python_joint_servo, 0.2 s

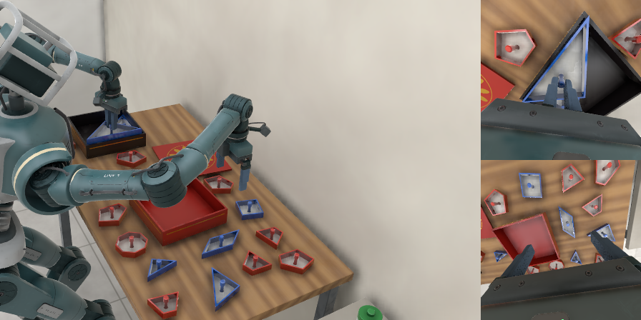R joints 118 51 -101 80 -75 104 -151, 499 -334 241, 0 1 -100, 0 -100 -1, 110. L joints 114 66 -113 120 -82 85 -103, 384 284 92, -1 0 -100, -43 90 0, 13. Torso joints 300. Base. Camera -200 -1360 1103, 48 68 -55, 85 -52 9
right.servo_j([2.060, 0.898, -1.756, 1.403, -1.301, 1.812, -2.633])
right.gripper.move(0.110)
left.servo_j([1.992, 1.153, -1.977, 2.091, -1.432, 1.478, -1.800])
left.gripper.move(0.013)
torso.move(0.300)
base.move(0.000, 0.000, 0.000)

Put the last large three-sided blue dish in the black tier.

left.servo_j([1.946, 1.148, -1.993, 2.092, -1.476, 1.434, -1.791])
left.gripper.move(0.000)
